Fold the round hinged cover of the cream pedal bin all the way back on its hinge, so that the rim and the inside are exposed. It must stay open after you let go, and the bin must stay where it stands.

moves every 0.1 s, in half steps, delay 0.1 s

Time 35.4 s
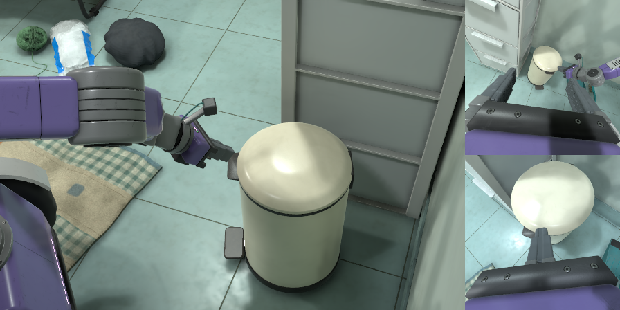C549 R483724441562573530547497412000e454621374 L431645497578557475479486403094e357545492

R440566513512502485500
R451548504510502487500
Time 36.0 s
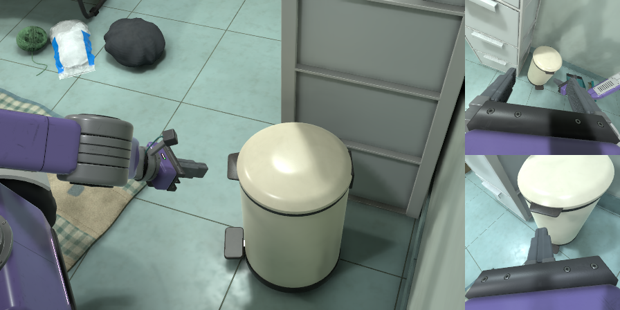C549 R470738443571561535544500410000e444645377 L431645497578557475479486403094e357545492

R511512505
R527524513
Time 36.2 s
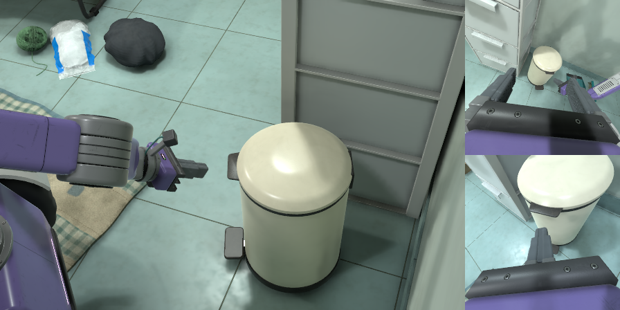C549 R471739443571561535544500410000e444645378 L431645497578557475479486403094e357545492

R538534521500498500500
R543536524
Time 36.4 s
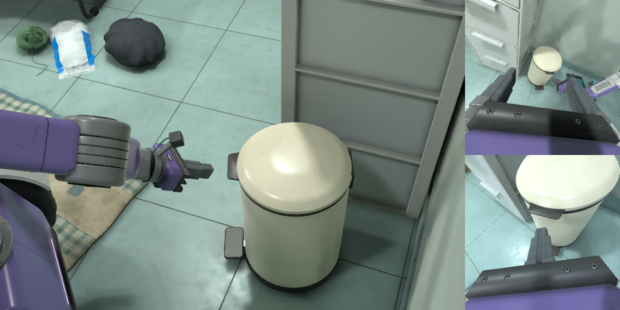C549 R475743446571561535545500411000e442647380 L431645497578557475479486403094e357545492

R538534521
R530528516
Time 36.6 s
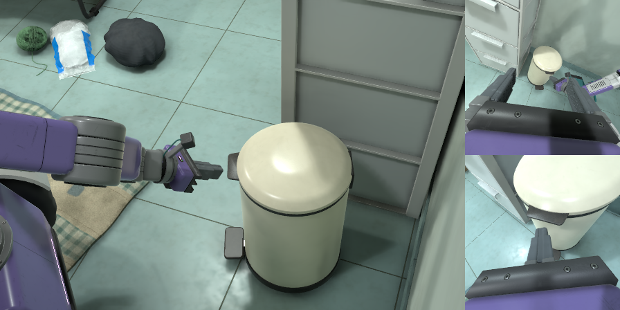C549 R478746448571561536545500411000e440649381 L431645497578557475479486403094e357545492

R521518511
R513508506
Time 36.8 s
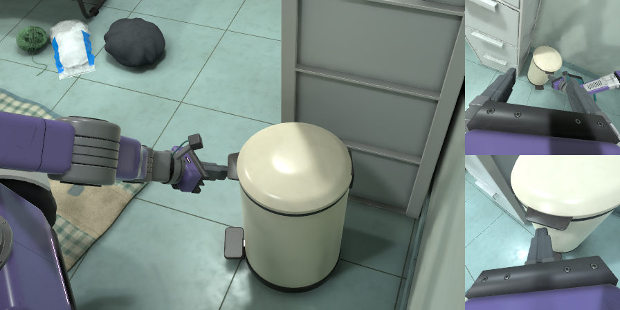C549 R481748449571561536545500411000e438652384 L431645497578557475479486403094e357545492

R506490503
R500476502
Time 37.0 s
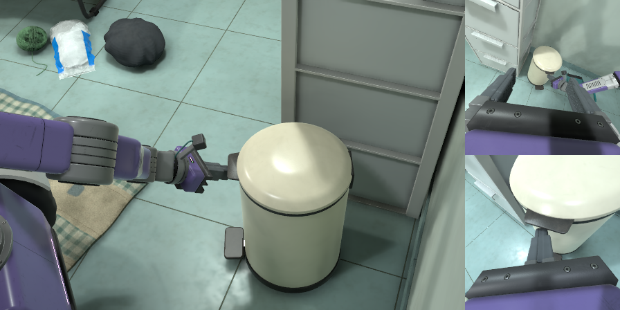C549 R482748450571561536545500411000e437652384 L431645497578557475479486403094e357545492

R500464500e525466495
R500456500500502500500
